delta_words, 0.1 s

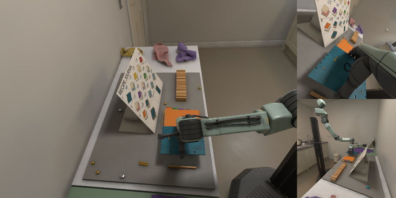R 87 727 525, 0 100 2, 11 -2 99, 115, tips 20 -27 140, 27 136 143, 5 135 145, -16 137 139. Base. Camera 817, -6 67 74, 100 8 0

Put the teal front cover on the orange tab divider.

R right 6 up 2 away 50 tipaway 1t499508502i500489505m500494501r500499500 B500500500
